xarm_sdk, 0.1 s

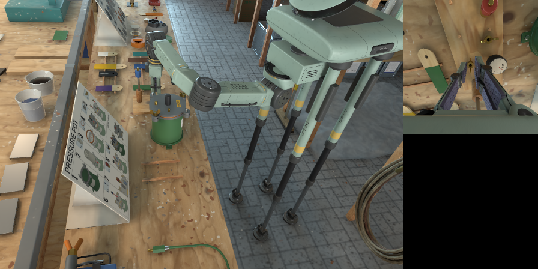R 618 -335 71, 0 0 -100, 47 88 0, 17. Base. Camera 1034 755 879, -40 -62 -67, -88 46 10
arm.set_servo_cartesian([618.4, -335.2, 71.0, 179.9, -0.3, 151.9])
arm.set_gripper_position(118)
base.move(0.0, 0.0, 0.0)

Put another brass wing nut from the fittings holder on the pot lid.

arm.set_servo_cartesian([619.4, -335.3, 52.0, 180.0, -0.4, 151.7])
